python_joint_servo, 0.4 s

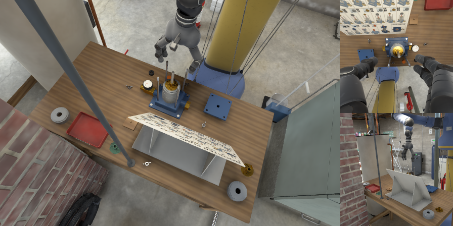R joints 110 42 -119 113 -71 5 -102, 716 -262 323, 4 -3 -100, -18 -98 2, 96, tips 0 -60 176, 15 59 178, -15 59 178. Torso joints 881. Base. Camera 1180 -171 900, -41 -8 -91, -32 95 6
arm.servo_j([1.924, 0.741, -2.082, 1.969, -1.245, 0.080, -1.780])
arm.gripper.move(0.096)
arm.move_thumb(0.000, -0.060, 0.176)
arm.move_index(0.015, 0.059, 0.178)
arm.move_middle(-0.015, 0.059, 0.178)
torso.move(0.881)
base.move(0.000, 0.000, 0.000)

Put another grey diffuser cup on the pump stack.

arm.servo_j([1.924, 0.747, -2.083, 1.969, -1.243, 0.079, -1.785])
arm.move_thumb(0.000, -0.059, 0.176)
base.move(0.050, 0.100, -0.125)
